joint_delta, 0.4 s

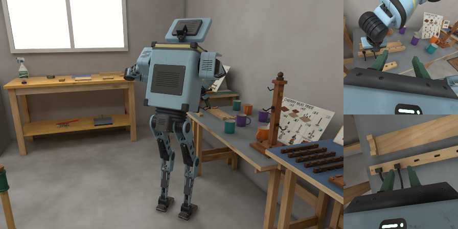R joints 96 -4 -123 59 69 -69 121, 566 -49 68, 32 -33 -89, -70 -71 0, 35. L joints 58 64 -71 126 113 -17 -58, 374 97 247, 24 -92 -31, -97 -25 1, 66. Torso joints 475. Base. Camera -1684 -837 706, 85 44 -29, 46 -89 0

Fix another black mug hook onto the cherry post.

R460476498419488527465500 L501500499500498501502500 B500500500
